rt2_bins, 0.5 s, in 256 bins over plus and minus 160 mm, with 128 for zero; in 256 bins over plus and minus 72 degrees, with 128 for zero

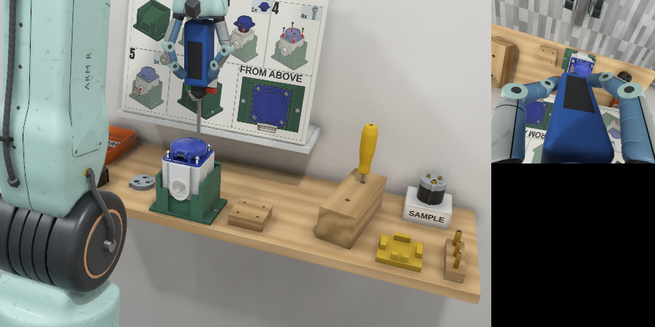R 362 -5 305, -5 -2 -100, 26 97 -3, 41, tips 0 -27 146, 28 14 147, -23 15 146. Base. Camera -474 -350 591, 85 26 -46, 32 -95 6

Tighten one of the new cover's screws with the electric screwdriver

0 128 129 121 128 129 128 207 128 128 128 128 129 128 128 128 129 128 128 128
